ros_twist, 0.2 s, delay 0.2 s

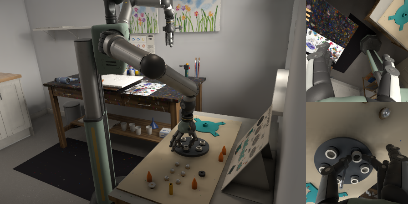R 430 -358 857, -4 -1 -100, -99 -14 5, 22, tips 0 -21 145, 23 77 145, 0 19 146, -23 77 146. L 425 387 1311, 0 0 -100, 0 -100 0, 126, tips 0 76 145, 23 -74 147, 0 -74 147, -23 -74 147. Base. Camera 267 -1434 1491, 0 94 -33, 100 -2 -5

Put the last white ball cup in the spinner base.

right_twist: {linear: {x: 0.007, y: -0.010, z: -0.023}, angular: {x: 0.00, y: 0.00, z: 0.00}}
right_gripper: {position: 0.007}
right_thumb: {thumb_x: 0.000, thumb_y: 0.000, thumb_z: 0.000}
right_index: {index_x: 0.000, index_y: 0.000, index_z: 0.000}
right_middle: {middle_x: 0.000, middle_y: 0.000, middle_z: 0.000}
right_ring: {ring_x: 0.000, ring_y: 0.000, ring_z: 0.000}
left_twist: {linear: {x: 0.000, y: 0.000, z: 0.000}, angular: {x: 0.00, y: 0.00, z: 0.00}}
left_gripper: {position: 0.126}
left_thumb: {thumb_x: 0.000, thumb_y: 0.000, thumb_z: 0.000}
left_index: {index_x: 0.000, index_y: 0.000, index_z: 0.000}
left_middle: {middle_x: 0.000, middle_y: 0.000, middle_z: 0.000}
left_ring: {ring_x: 0.000, ring_y: 0.000, ring_z: 0.000}
cmd_vel: {linear: {x: 0.000, y: 0.000}, angular: {z: 0.00}}
